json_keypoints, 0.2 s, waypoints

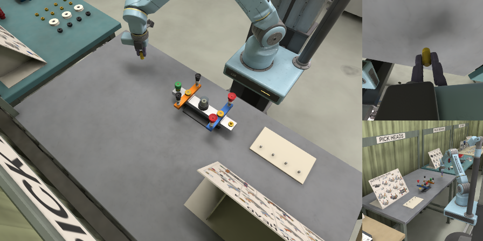R 473 -365 79, -1 -1 -100, 49 -87 0, 15. Base. Camera 951 228 775, -40 -31 -86, -63 78 1
{"arm": {"points": [473.5, -364.4, 198.7, 464.2, -349.8, 78.7, 481.6, -380.5, 78.8]}, "base": [0.0, 0.0, 0.000]}

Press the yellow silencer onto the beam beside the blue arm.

{"arm": {"points": [479.4, -312.4, 214.7, 473.4, -304.0, 94.7, 483.3, -321.4, 94.7]}, "base": [0.0, 0.1, 0.000]}
